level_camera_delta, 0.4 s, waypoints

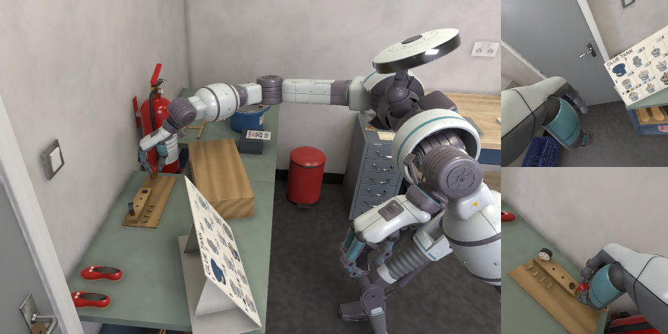R -348 865 1264, -2 100 -1, -99 -2 -14, 12, tips 21 41 153, 34 74 155, 9 72 155. L 262 623 580, 0 100 0, 95 0 33, 40, tips 21 -27 153, 30 -88 155, 6 -88 154. Base. Camera 1006, 2 56 83, 100 -3 0

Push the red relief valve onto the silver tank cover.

R572467575500511498488t502514496i498492497m500495498 L500500500500499499501t500501500i500500500 B500500500
